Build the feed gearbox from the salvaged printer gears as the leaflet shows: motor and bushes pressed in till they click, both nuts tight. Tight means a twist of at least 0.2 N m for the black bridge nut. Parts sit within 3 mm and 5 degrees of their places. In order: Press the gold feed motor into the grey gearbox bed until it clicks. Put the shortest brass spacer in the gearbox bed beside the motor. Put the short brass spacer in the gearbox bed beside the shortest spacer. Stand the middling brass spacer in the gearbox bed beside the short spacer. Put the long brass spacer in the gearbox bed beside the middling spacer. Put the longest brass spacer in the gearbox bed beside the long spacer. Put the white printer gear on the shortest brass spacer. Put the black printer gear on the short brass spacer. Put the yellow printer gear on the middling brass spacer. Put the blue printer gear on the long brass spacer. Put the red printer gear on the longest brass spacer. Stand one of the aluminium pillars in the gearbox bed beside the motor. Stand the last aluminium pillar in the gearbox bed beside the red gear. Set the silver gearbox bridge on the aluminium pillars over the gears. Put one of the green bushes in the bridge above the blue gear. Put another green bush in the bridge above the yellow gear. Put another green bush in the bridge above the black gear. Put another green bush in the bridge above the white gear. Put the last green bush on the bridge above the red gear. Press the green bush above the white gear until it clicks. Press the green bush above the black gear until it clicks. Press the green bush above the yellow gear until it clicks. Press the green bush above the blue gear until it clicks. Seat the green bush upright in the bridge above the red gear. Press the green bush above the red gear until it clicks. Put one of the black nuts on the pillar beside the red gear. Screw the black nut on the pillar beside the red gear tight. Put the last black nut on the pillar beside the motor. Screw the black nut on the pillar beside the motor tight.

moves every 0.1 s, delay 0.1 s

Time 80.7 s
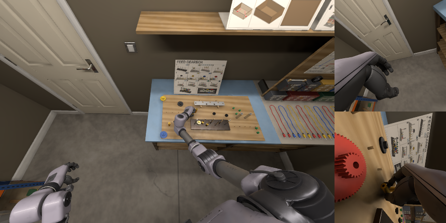C562 R558710359568573508506483598002t514534624i521557626m505544565r488541557l473538553e556649263 L385666249500600500549500413044t515482624i523424626m505424625r487424622l466423609e428637155 E471562

hold
Rm500501499r500501499l500501499
hold
R500500500t503513496i499484494
R500489499t503516495i499482492r500501500l500501500
R500474499i498481492
R500458501t503512497i499487495
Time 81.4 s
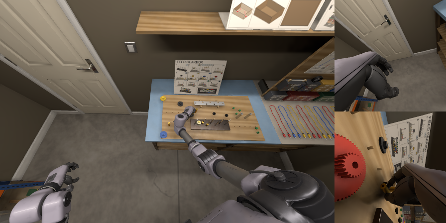C562 R558709359568573508506484598002t514534624i521557626m505545563r488543556l472539551e556649262 L385666249500600500549500413044t515482624i523424626m505424625r487424622l466423609e428637155 E471562

R502453501500501501500t503510497i499489496
R506460502499501506500t504512497i499487495
R511472502498500511500t504514496i499485494
R516484504498500515500t504516495i499484493
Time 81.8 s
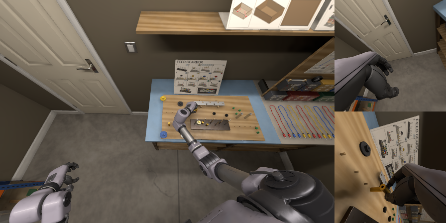C562 R559692359565576507507484598003t513533624i521556626m505545563r488543556l472540551e559651258 L385666249500600500549500413044t515482624i523424626m505424625r487424622l466423609e428637155 E471562

R517492504499500517500t504518494i499482492
R517497504498500518500
R517499504498500519500t504515495i499485494
R518499505498500519500t504513496i499487495
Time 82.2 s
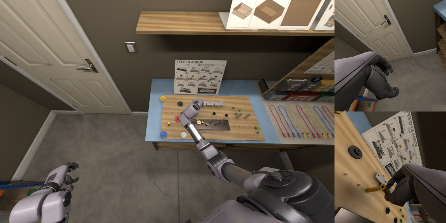C562 R565688361545589505510489599002t513533624i521556626m505545563r488543556l472540551e570651258 L385666249500600500549500413044t515482624i523424626m505424625r487424622l466423609e428637155 E471562

R518501505498500519500t505515496i499485494
R517504504498500519500t504516495i498483493
R518508504498501519500t504517494i498482492
R518509504498500518500
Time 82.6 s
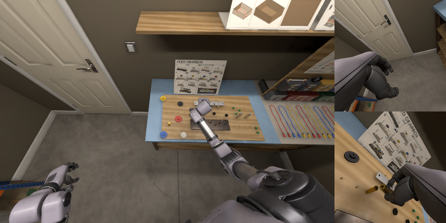C562 R571689363520598503512495599002t514533624i521556626m505545563r488543556l472540551e586649260 L385666249500600500549500413044t515482624i523424626m505424625r487424622l466423609e428637155 E471562

R518510504498500518500
R518510504498500519500
R518511504498500519500
R518511504498500519500
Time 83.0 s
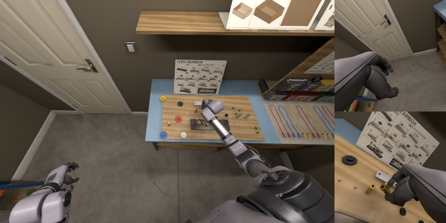C562 R577694364494600500513501599002t513534624i521556626m505545563r488543556l472540551e603642262 L385666249500600500549500413044t515482624i523424626m505424625r487424622l466423609e428637155 E471562

R517511504498500519500
R517511504499500519500
R518511504499500518500
R519512504498500518500
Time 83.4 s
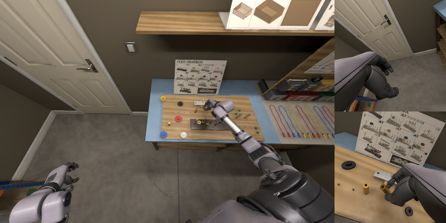C562 R583698366468595497511507599002t513534624i521556626m505545563r488543556l472540551e615635264 L385666249500600500549500413044t515482624i523424626m505424625r487424622l466423609e428637155 E471562

R518512505498500518500
R518514505498501519500
R517514504498501518500
R514512503498500515500
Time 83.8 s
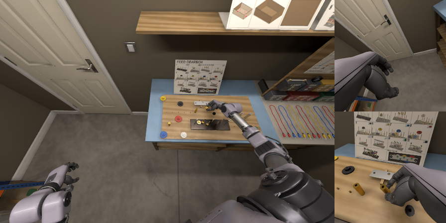C562 R590703367445583494509513599002t513534624i521556626m505545563r488543556l472540551e618629270 L385666249500600500549500413044t515482624i523424626m505424625r487424622l466423609e428637155 E471562

R509508503499500511500
R503504501500500506500t506517494
R500502500
Rt506512497i499487495
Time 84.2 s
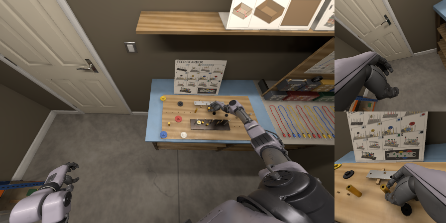C562 R593706368431573494507515599002t513534624i521556626m505545563r488543556l472540551e615627278 L385666249500600500549500413044t515482624i523424626m505424625r487424622l466423609e428637155 E471562

Rt504507498i499491497
R500500500t504508498
R501503500499500501500t502509498
R501506501498500503500m500500501
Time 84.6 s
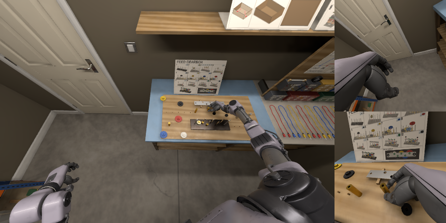C562 R593706368432573493507515599003t516532624i521557626m505545563r488543556l472540551e615627278 L385666249500600500549500413044t515482624i523424626m505424625r487424622l466423609e428637155 E471562

R500507501498500503500
R499507501499500503500
R500506500
R500504500
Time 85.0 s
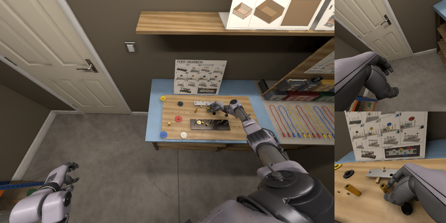C562 R593709368429570492506518598003t515532625i521557626m505545564r488543556l472540551e611627282 L385666249500600500549500413044t515482624i523424626m505424625r487424622l466423609e428637155 E471562

R500504500
R500503500
R500502501
R501502500
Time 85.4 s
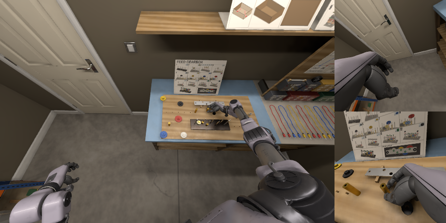C562 R593711369428569492506518598003t515533625i521557626m505545564r488543556l472540551e608627285 L385666249500600500549500413044t515482624i523424626m505424625r487424622l466423609e428637155 E471562

hold
R500501500
R500501500
hold
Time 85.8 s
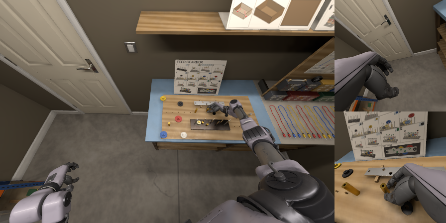C562 R593711369428569492506518598003t515532625i521557626m505545564r488543556l472540551e607627286 L385666249500600500549500413044t515482624i523424626m505424625r487424622l466423609e428637155 E471562

Rt501511497i499489496
Rt502512496i499488495m500500499
Rt501510497i499490496
Rt501503499i500497499m500500499
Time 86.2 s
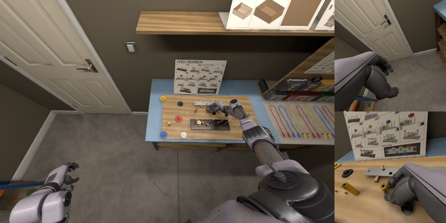C562 R593711369428569492506518598003t515532625i521556626m505545563r488543556l472540551e607627286 L385666249500600500549500413044t515482624i523424626m505424625r487424622l466423609e428637155 E471562

Rt501500500i500501500m500500501
Rt500499500i500501500m500500501
Ri500501500
Rt500499500i500501500
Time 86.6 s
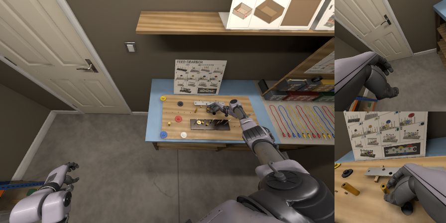C562 R593711369428569492506518598006t515531625i521558626m505545564r488543556l472540551e607627286 L385666249500600500549500413044t515482624i523424626m505424625r487424622l466423609e428637155 E471562

Rt501497500i501504500
Rt501493500i501510500m500499503r500499503l500499502
Rt500491500i501514500m500499506r500498506l501497504
Rt500492500i502516499m500498507r500497507l501498507
Rt500496500i502514499m500500506r500498506
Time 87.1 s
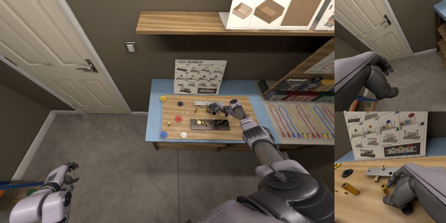C562 R593711369429569492506518598016t515523625i522566625m505544568r488542560l473538553e607627286 L385666249500600500549500413044t515482624i523424626m505424625r487424622l466423609e428637155 E471562

Rt500500499i501511500m500500505r500499504l500499506
Rt500501500r500500503l500500506
Rl500501506
Ri500504501l500502505
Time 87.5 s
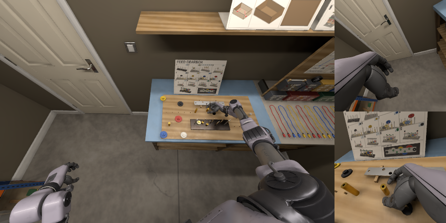C562 R594711369429570492507518598022t515522624i523574624m505544574r489540565l473535559e608627285 L385666249500600500549500413044t515482624i523424626m505424625r487424622l466423609e428637155 E471562

Ri500503501l500503505
R499500499i500502502
R499497498i500501502l499503503
R499493498
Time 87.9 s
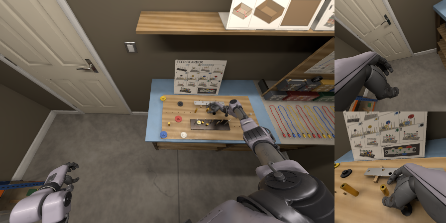C562 R594711369429570493507517598022t515522625i523574626m505544574r489540566l473537563e608627285 L385666249500600500549500413044t515482624i523424626m505424625r487424622l466423609e428637155 E471562

R499487499i500498500l500502501
R499480500i500496499l500500497
R500475500i500496499l500499496
R500473500
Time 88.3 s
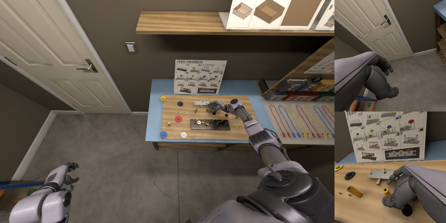C562 R593705369429570492506518598021t515522625i523573626m505544574r489540566l473539563e613627280 L385666249500600500549500413044t515482624i523424626m505424625r487424622l466423609e428637155 E471562

R499482500l500499498
Ri500499500l500499499
hold
R500500500
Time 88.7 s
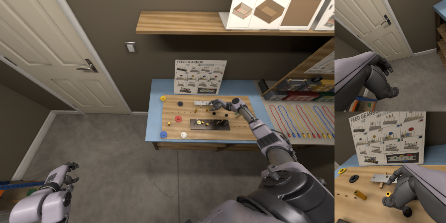C562 R593699369429569492506518598020t515522625i523571626m505544574r489540566l473538560e620624276 L385666249500600500549500413044t515482624i523424626m505424625r487424622l466423609e428637155 E471562

R500498500t500498500i500502500
R500492500t500495500i501505500
R500487500t500492500i501509500
R501489500t500490500i501510500
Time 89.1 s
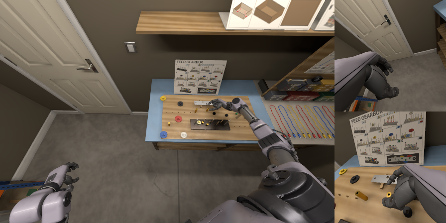C562 R593697369428569492506518598024t515519625i523574626m505544574r489540566l473537560e621624276 L385666249500600500549500413044t515482624i523424626m505424625r487424622l466423609e428637155 E471562

Rt500490500i501509500
hold
hold
hold
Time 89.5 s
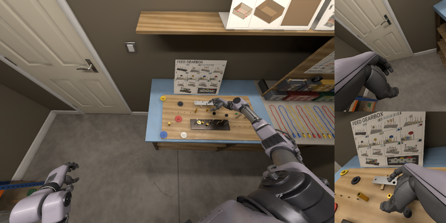C562 R593695369428569492506518598040t515508625i524584626m505544574r489540566l473537560e623622275 L385666249500600500549500413044t515482624i523424626m505424625r487424622l466423609e428637155 E471562

Rt500498500i500504501m500500505r500499501
Rt500492500i501510501m500501521r500498514l500498505
Rt500485499i501513500m500522542r500508537l500501526
Rt500483499i502516498m500555545r497544553l496525546
Rt500487498i501512498m500554530r495561542l489555541
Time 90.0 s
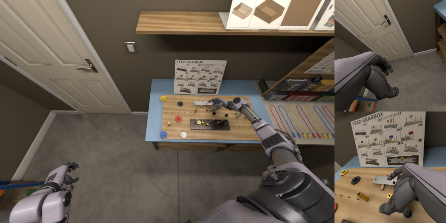C562 R593695369428569492506518598053t515501625i525594627m505545596r489538581l474535567e623622275 L385666249500600500549500413044t515482624i523424626m505424625r487424622l466423609e428637155 E471562

Rm500541510r496553519l488559519
Rm500519500r497528502
Rr499513498l496519494
hold
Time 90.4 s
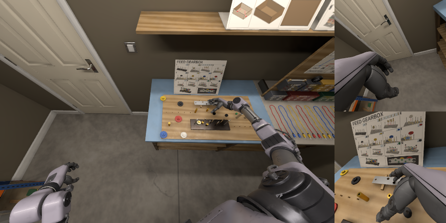C562 R593695369428569492506518598096t515488623i526606624m505603626r485599623l462594607e623622275 L385666249500600500549500413044t515482624i523424626m505424625r487424622l466423609e428637155 E471562

hold
hold
Rr500501500
R500496500t500509502i500497501m500497500r500497500l500498501
R500488500500500498500t500513502i499493501m500493500r501493500l501496502
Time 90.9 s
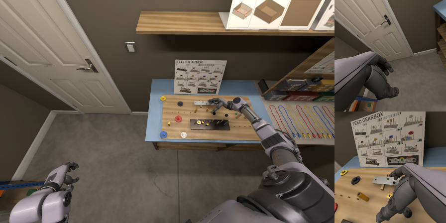C562 R593695369428569492506518598096t515488623i526606624m505606625r484606622l460602603e623622275 L385666249500600500549500413044t515482624i523424626m505424625r487424622l466423609e428637155 E471562

R499486499502499494500t500515501i499490501m500490500r501490500l502493504
R498491499504499489500t500512500i499490500m500489500r501489500l501493503
R496497498505499486500t500510500i499490500m500489500r501489500
R496499498505499484500t500510500i499490500m500489500r501489500l501495502
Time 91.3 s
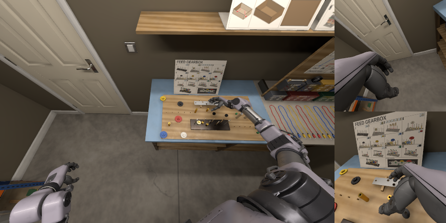C562 R593691368434575493507515599077t515504624i525595626m505596625r485596622l462595607e627619272 L385666249500600500549500413044t515482624i523424626m505424625r487424622l466423609e428637155 E471562

R496500498505499483500t500509500i499490500m500489500r501489500l501494502
R496500499505499484500t500507500i499489500m500489500r501489500l502491502
R495501498505498484500i499491500m500493500r500495500l502490501
R496501498505498483500i500496500m500495500r500495500
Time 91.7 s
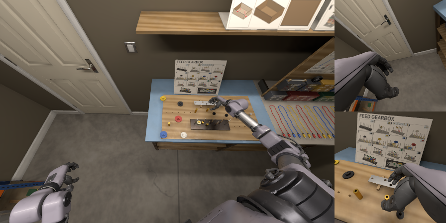C562 R592691368454589498508506600053t515514624i524582626m505583625r486582622l463588609e627623267 L385666249500600500549500413044t515482624i523424626m505424625r487424622l466423609e428637155 E471562

R496501498505498483500t500498500m500499500r500497500l501495500
R496501499505498483500t501511498i500494499m500496499l501495500
R496502499505498483500t500500499i500498500m500498500l500499500
R495502499505498483500t500503500i500497500m500498500r500499500l500498500
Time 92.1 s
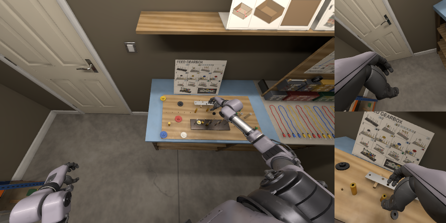C562 R592692367476597503505498600046t515516624i523577626m505578625r487577622l465579609e623628263 L385666249500600500549500413044t515482624i523424626m505424625r487424622l466423609e428637155 E471562

R496502498504499485500t499497501i500502500
R497501499503499488500t500499501
R498501499502499492500
hold
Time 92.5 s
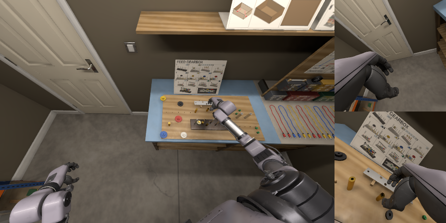C562 R591692367497600509502491600043t515518624i523576625m505576625r487576622l466577609e617635261 L385666249500600500549500413044t515482624i523424626m505424625r487424622l466423609e428637155 E471562

hold
hold
hold
R500511502t500504500i500497500m500496500r500496500l501496500
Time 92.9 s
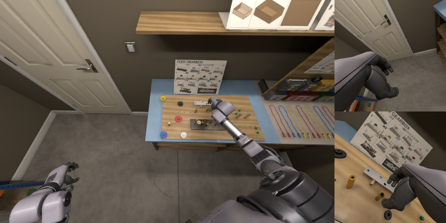C562 R591693367500600510501490599043t515518625i523576625m505576625r487576622l466577609e615636260 L385666249500600500549500413044t515482624i523424626m505424625r487424622l466423609e428637155 E471562

R500522503t500505500i500495500m500495500r500495500l501495500
R498526503t500505500m500495500r500495500l501495500
R499522503t500505500i500496500m500495500r500495500l501495500
R500515502t500505500i500496500m500495500r500495500l501495500
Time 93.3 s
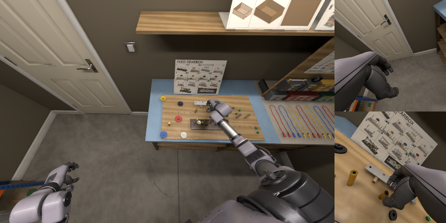C562 R591701368500600510501490600034t515522625i523572625m505571625r487571622l467572609e610639261 L385666249500600500549500413044t515482624i523424626m505424625r487424622l466423609e428637155 E471562

R500509501t500505500i500496500m500495500r500495500l501495500
R500505500t500505500i500496500m500495500r500495500l501495500
R500503500t500505500i500496500m500495500r500495500l501495500
Rt500505500i500496500m500495500r500495500l501495500
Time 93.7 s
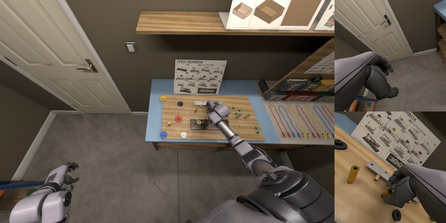C562 R591704368500600510501490600023t515528625i522567625m505565625r488565622l468566609e607641261 L385666249500600500549500413044t515482624i523424626m505424625r487424622l466423609e428637155 E471562

Rt500505500i500496500m500495500r500495500l501495500
Rt500505500i500496500m500495500r500494500l501495500
Rt500505500i500496500m500495500r500494500l501495500
Rt500506500i500495500m500495500r501494500l501495500
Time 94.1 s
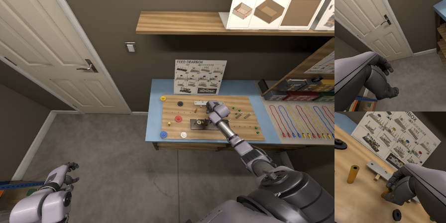C562 R591704368500600510501490600012t515533625i522562625m505559626r488559622l469560609e607641261 L385666249500600500549500413044t515482624i523424626m505424625r487424622l466423609e428637155 E471562

Rt500500499i500495500m500500499r501494500l501495500
R500498500t500503499i500499500m500498499r500497500
R499489500t500510497i500498499m500497499
R498479501500499500500t501516496i500496498m500495499
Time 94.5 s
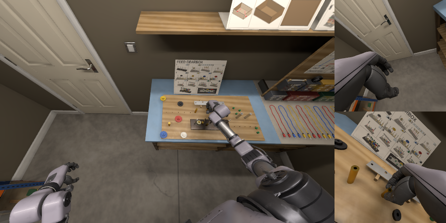C562 R591704368500600510501490600010t515534625i522560626m505558625r489553622l470554609e607641261 L385666249500600500549500413044t515482624i523424626m505424625r487424622l466423609e428637155 E471562

R494472502501496501500t501515495i500494498m500495498
R490470503502492501500t501513496m500494497
R485471504502489501500t501511496i499493498m500493497
R482472505503487501500
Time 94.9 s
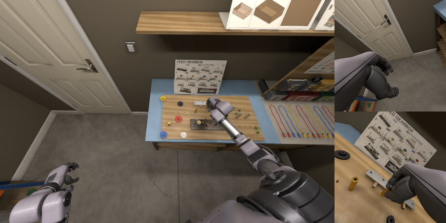C562 R587693369498599512494488599007t515538624i522560625m505558626r489553622l470554609e613637261 L385666249500600500549500413044t515482624i523424626m505424625r487424622l466423609e428637155 E471562

R482474505503487501500
R483475504503487501500t501512496
R482475505503487501500
R482477505503487501500
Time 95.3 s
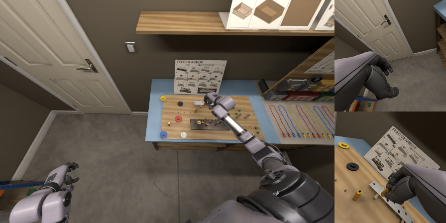C562 R580682371495599515476484596007t515537624i522560625m505558626r489553622l470554609e617633264 L385666249500600500549500413044t515482624i523424626m505424625r487424622l466423609e428637155 E471562

R485484504503489501500
R489492503502492501500t501513496
R493497502501495501500t501512496
hold
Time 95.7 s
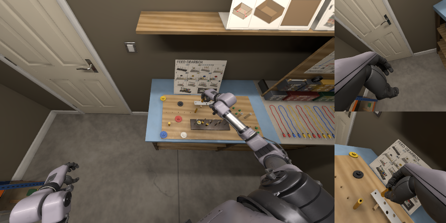C562 R574676373492598518463480591007t515537624i522560625m505558626r489553622l470554609e618631266 L385666249500600500549500413044t515482624i523424626m505424625r487424622l466423609e428637155 E471562

hold
hold
B499503495
B497514482
B495529464
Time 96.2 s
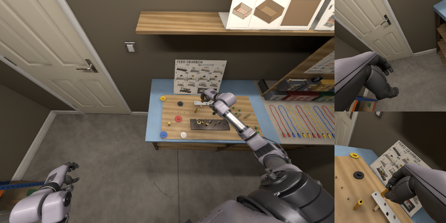C562 R574676373491598518462480590007t515537624i522560625m505558626r489553622l470554609e618631266 L385666250500600500549500413044t515482624i523424626m505424625r487424622l466423609e427637155 E471562

B494543447
B494551437
B493552435
B494546443
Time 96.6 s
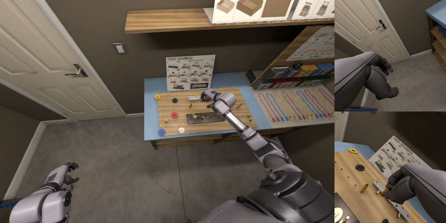C562 R573675367492598518464480591007t515537624i522560625m505558626r489553622l470554609e614630260 L381665249500600500547500412044t515482624i523424626m505424625r487424622l466423609e421636153 E471562

B495534457
B497520475
hold
hold
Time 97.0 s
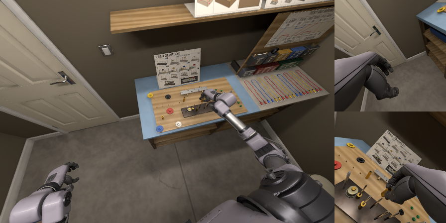C562 R569676370491598518463480591007t515537624i522560625m505558626r489553622l470554609e613631264 L380665248500600500549500413044t515482624i523424626m505424625r487424622l466423609e422637154 E471562

hold
hold
hold
hold
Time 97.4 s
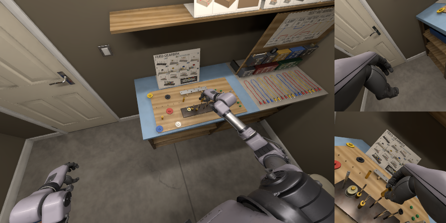C562 R569676371491598518462480590007t515537624i522560625m505558626r489553622l470554609e613631265 L380665248500600500549500413044t515482624i523424626m505424625r487424622l466423609e423637153 E471562

R500500500498500498500
R500501500496500495500
R499501500496501494500
R499501500496501495500
R500502500497500497500
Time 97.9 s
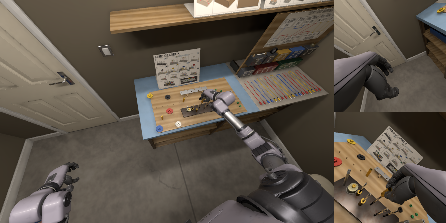C562 R569676371497599514462486591007t515537624i522560625m505558626r489553622l470554609e611632266 L380665248500600500549500413044t515482624i523424626m505424625r487424622l466423609e423637153 E471562

R500503500
R500502500500500499500
hold
Rt502511497
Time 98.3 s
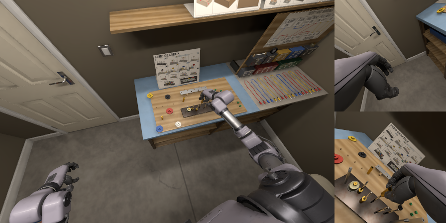C562 R569677371499599511462489592007t515537624i522560625m505558626r489553622l470554609e609633267 L380665248500600500549500413044t515482624i523424626m505424625r487424622l466423609e423637153 E471562

hold
hold
R500502500
R500505500
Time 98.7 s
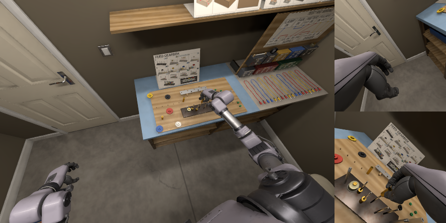C562 R569677371500599512462489592007t516536625i522560625m505557626r489553622l470554609e609633267 L380665248500600500549500413044t515482624i523424626m505424625r487424622l466423609e423637153 E471562

R500506500
R500505500
hold
hold
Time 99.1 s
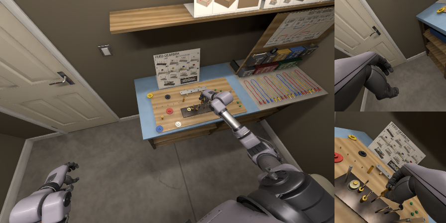C562 R569679371500599511462489592007t516536625i522560625m505557626r489553622l470554609e608634267 L380665248500600500549500413044t515482624i523424626m505424625r487424622l466423609e423637153 E471562

hold
R500510500t500512496
R500519500
R500525499
